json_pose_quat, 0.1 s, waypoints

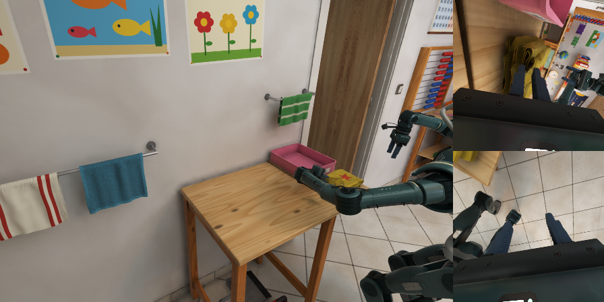R 388 -151 168, 8 8 -99, 71 -71 0, 60. L 503 219 62, 1 -92 -40, 0 -40 92, 14. Base. Camera -198 1265 762, 77 -48 -43, -52 -85 1
{"right": {"position": [0.388, -0.151, 0.168], "rotation": [0.020, -0.923, -0.381, -0.054], "gripper": 0.060}, "left": {"position": [0.503, 0.219, 0.062], "rotation": [0.546, 0.838, 0.004, 0.001], "gripper": 0.014}, "base": [0.000, 0.000, 0.000]}

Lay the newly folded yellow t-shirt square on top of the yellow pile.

{"right": {"rotation": [0.020, -0.921, -0.384, -0.056]}, "left": {"position": [0.503, 0.218, 0.062], "rotation": [0.545, 0.838, 0.003, 0.004], "gripper": 0.000}}
